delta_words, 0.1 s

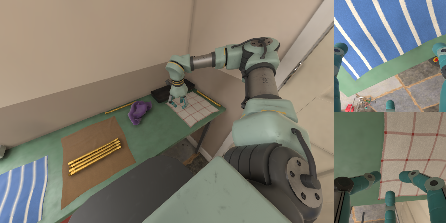R 76 435 497, 15 98 9, 97 -16 16, 35, tips 0 -26 146, 22 13 147, -22 13 146. L -550 472 -73, 0 100 0, 82 0 57, 142, tips 0 82 147, 71 -41 147, -71 -41 147. Base. Head -35 45. Camera 1262, 0 71 71, 100 0 0

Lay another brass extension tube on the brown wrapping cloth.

R right 45 down 1 away 31 ccw 7 tipright 2 open 1t500500500i500500500m500500500 L right 0 tipaway 0 B500500500
